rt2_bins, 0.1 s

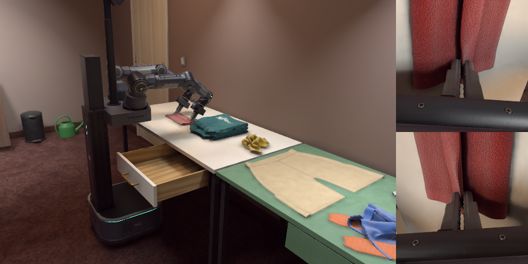R 515 -114 810, -61 2 -79, 79 -3 -61, 4. L 525 119 809, -61 2 -79, -79 3 61, 4. Base. Camera -679 -1948 1491, 53 78 -33, 83 -56 2

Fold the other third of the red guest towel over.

0 128 128 128 128 128 128 251 129 128 128 128 128 128 255 128 128 128
